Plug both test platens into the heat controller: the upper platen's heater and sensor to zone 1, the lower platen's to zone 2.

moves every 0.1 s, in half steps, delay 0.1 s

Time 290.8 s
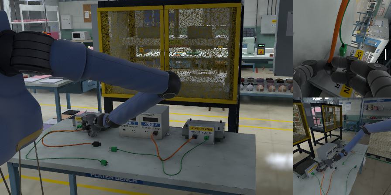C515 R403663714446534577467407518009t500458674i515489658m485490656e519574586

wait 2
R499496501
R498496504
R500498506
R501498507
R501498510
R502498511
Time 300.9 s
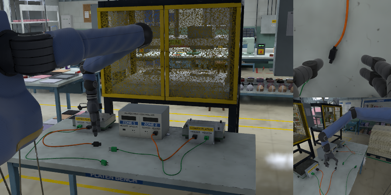C515 R424660679507598482490519598079t500449677i515550678m485550678e488522630

R499516499471512489500e412502555
R497512503476510492500e416500548
R497510500483508494500e442512532
hold
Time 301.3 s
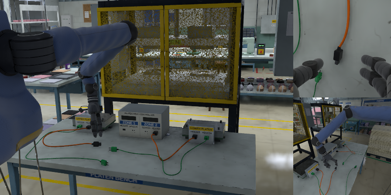C515 R425663678510592462500538592079t500449677i515550678m485550678e471521641

hold
hold
hold
hold
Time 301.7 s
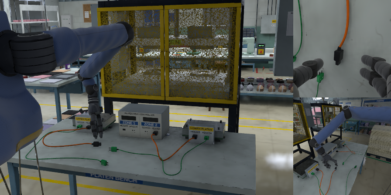C515 R425664678511590457503543590079t500449677i515550678m485550678e469522642

hold
R494498500
hold
hold
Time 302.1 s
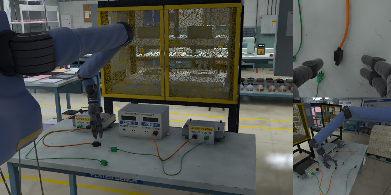C515 R424664678511590457503543590079t500449677i515550678m485550678e468522642

hold
Ri500486501m500486501
Ri500484500m500484500
Ri500481497m500481497
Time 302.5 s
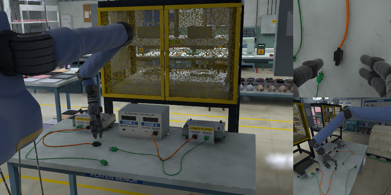C515 R424664678511590457503543590073t500449677i515544679m485544679e468522642

Ri500481496m500481496
Ri500482495m500482495
Ri500482494m500482494
Ri500483493m500483493
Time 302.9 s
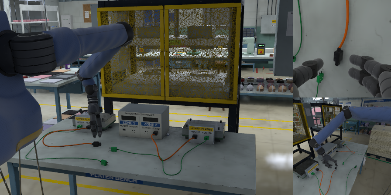C515 R424664678511590457503543590050t500449677i515521674m485522674e468522642

Ri500483492m500483492
Ri500484492m500484492
Ri500485492m500485492
Ri500487493m500487493
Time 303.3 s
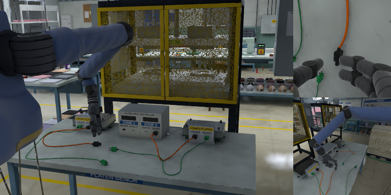C515 R424664678511590457503543590030t500449677i515501665m485502665e468522642

Ri500489494m500488494
hold
hold
hold
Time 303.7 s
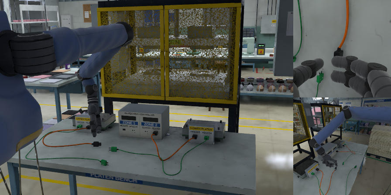C515 R424664678511590457503543590017t500449677i515489658m485489658e468522642

R499496499
hold
hold
hold
R492516494
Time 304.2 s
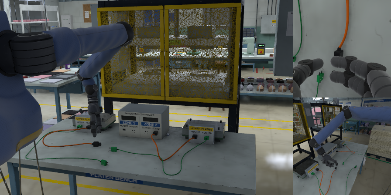C515 R425664678511590457503543590017t500448677i515488658m485488658e468522642

R488534490
R486544488
R492538494
R494534497
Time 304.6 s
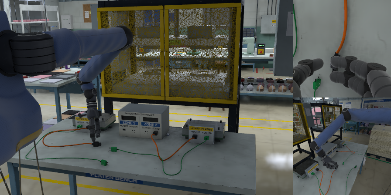C515 R423671676511589457503543590017t500448677i515488658m485488658e467527643

R497528497e488520508
R497514497e491512505
hold
hold
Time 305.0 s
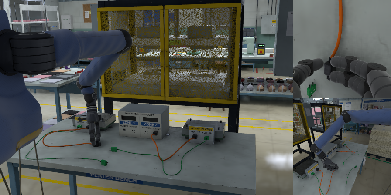C515 R422676676511590457503543590017t500448677i515488658m485488658e466531644

hold
R499498499
R497502500499502499500
R497506500
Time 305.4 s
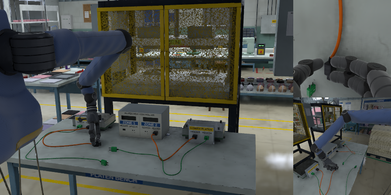C515 R422676676511590457503543590017t500448677i515488658m485488658e466531644

R497508500
R497506500501500499500
R499506499
R497496497500500500500
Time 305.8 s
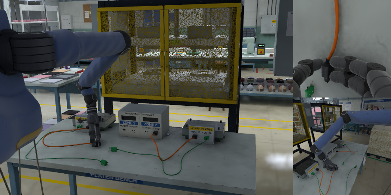C515 R422678677511589457504543590016t500448677i515487657m485488658e465533644

Ri500503503
Ri500503503
Ri500501501
hold
hold
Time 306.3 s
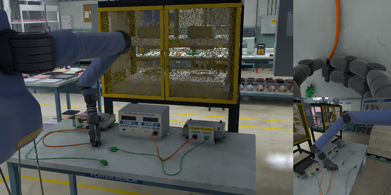C515 R422678676511589457504543590017t500448677i515488658m485488658e465533644

R499496496
R497496494i500500499
hold
hold
hold
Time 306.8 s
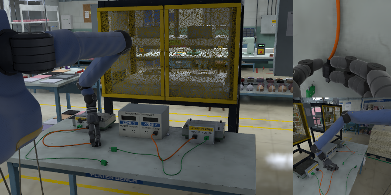C515 R422677676511589456504543590017t500448677i515488657m485488658e466532644

Rt500499498
Rt500506499i500500501
Rt500506499
Rt500507499
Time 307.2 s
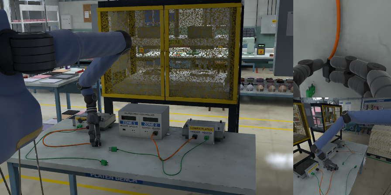C515 R422677676511589456504543590016t500449676i515488657m485488658e465532644

Rt500505498
Rt500503498
hold
Rt500503498
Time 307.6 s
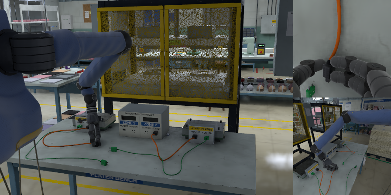C515 R422677676511589456504543590012t500453674i515488658m485488658e465532644

Rt500504498m500499499
hold
hold
Rt500510498
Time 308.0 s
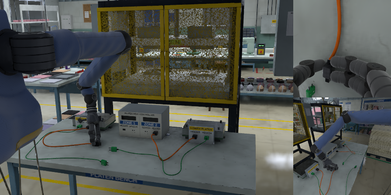C515 R422677676511589456504543590012t500454673i515488658m485489658e465532644

Rt500518498m500497499
hold
Rm500495498
Rm500492496
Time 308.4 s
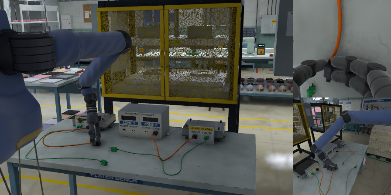C515 R422677676511589456504543590010t500457674i515489659m485491659e465532644

Rm500490494
Rm500488492
R497502497503500500500
hold
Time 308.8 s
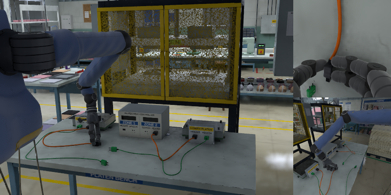C515 R422677676511589456504544590011t500456674i515489659m485490659e465532644

R499500499
R499500499
hold
R499498499
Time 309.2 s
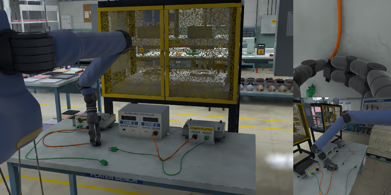C515 R422677676511590457504543590011t500456674i515489659m485489659e466532644

R499482499
R499464499
R500446497506494500500
R504440496514488500500
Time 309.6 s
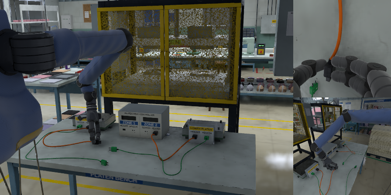C515 R422673676511590458504542591011t500457674i515489659m485490660e467530643

R511448498525480501500e543438473
R516464496532472502500
R517476498538468505500
R520482498542466510500e598488432
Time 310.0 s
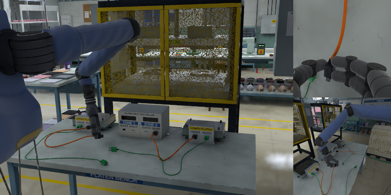C515 R425664676515596478488524596010t500457674i515489659m485490660e476517637

R520482498544464511500e616508416
R521484496542466513500e614516409
R521484499542466515500e612514400
R521486499542464518500e615514383
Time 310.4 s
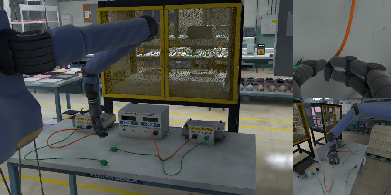C515 R429661677510599507466497594009t500457674i515488658m485490661e497516622

R521486499540464520500
R523488498538466520500
R524486499536468524500
R524490499535468525500
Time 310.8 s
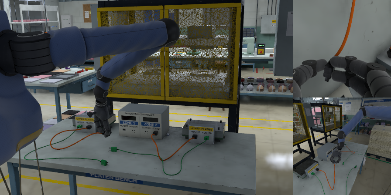C515 R434658678490592537445464575009t500457674i515488658m485490661e519520598

R525488501535466528500
R525488504536464529500
R528492507534466531500e552574366
R531494509530468532500e534570393
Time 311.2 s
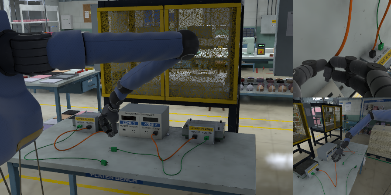C515 R439656679463578551439438549009t500457674i515488658m485490661e535530570

R532498514527470532500e519554430
R531500518525472532500
R529508519520474530500
R529508522518476527500
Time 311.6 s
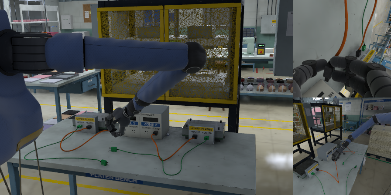C515 R444655681441560553445421528009t500457674i515488658m485490661e539541555

R530512524516478526500
R529512525513482526500
R528512523511484523500
R525512523509484521500
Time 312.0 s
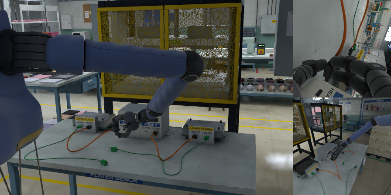C515 R450658687422540548460409510009t500457674i515488658m485490661e538550557

R516506517507488516500
R507504507
hold
R496496498501500501500
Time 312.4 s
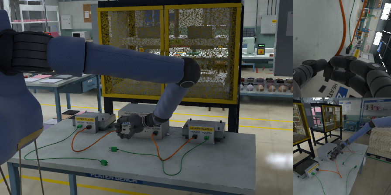C515 R454659690415531543468405504009t500457674i515488658m485490661e535557562

hold
hold
R503500500503500500500
R507502502506498500500
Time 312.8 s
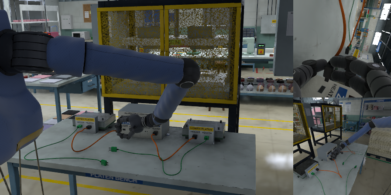C515 R453659690415530543468405504009t500457674i515488658m485490661e535557562

R510502502506498500500
R508502503506498500500
R508504500507498502500
R507504502506498503500
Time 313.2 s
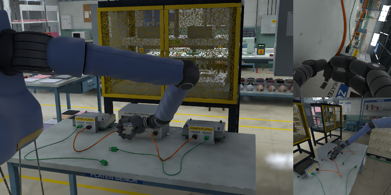C515 R456660691414528543469405499009t500457674i515488658m485490661e534559562

R510502502506498503500
R508500503506498500500
R504500502
hold
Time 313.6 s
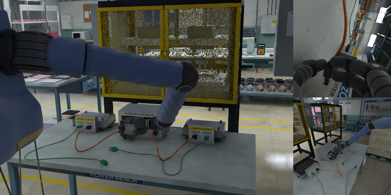C515 R458661691413525543470405495009t500457674i515488658m485490661e534562563

R496496498501500501500
hold
R499498499
hold
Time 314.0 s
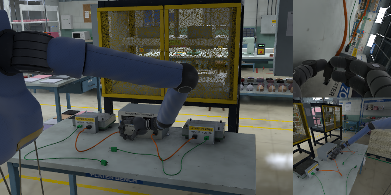C515 R458661691413524543471405494009t500457674i515488658m485490661e534562563

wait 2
R497496500
R497496503e494500517
R497498506501498499500e494500517
R497496506
